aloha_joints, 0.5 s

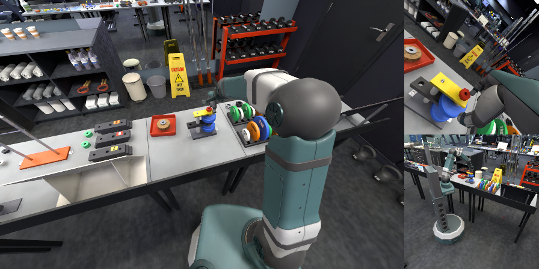R joints -23 23 101 19 0, 600 248 1000, 0 0 -100, 92 39 0, 29, tips 15 17 124, 14 79 125, 6 43 74. Torso joints 599. Base. Head 11 53. Camera 13 187 1543, 60 12 -79, 19 -98 0
[-0.404, 0.407, 1.768, 0.325, -0.002, 0.30, 0.015, 0.017, 0.124, 0.014, 0.079, 0.125, 0.006, 0.043, 0.074, 0.599, 0.000, 0.000, 0.000, 0.194, 0.919]

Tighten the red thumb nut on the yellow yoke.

[-0.414, 0.412, 1.736, 0.345, -0.103, 0.29, 0.015, 0.017, 0.124, 0.015, 0.077, 0.125, 0.006, 0.043, 0.074, 0.599, 0.000, 0.000, 0.001, 0.194, 0.919]
